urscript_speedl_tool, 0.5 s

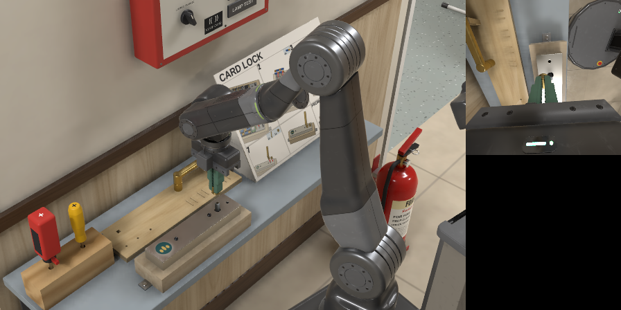R -32 1075 1215, 0 100 0, 73 0 -68, 5. Base. Camera 1204, 0 63 78, 100 -1 0

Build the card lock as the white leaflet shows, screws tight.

speedl(in_tool([0.041, 0.029, 0.038, 0.00, 0.00, 0.00]), a=5)
rq_move(255)
set_base([0.000, 0.000, 0.000])
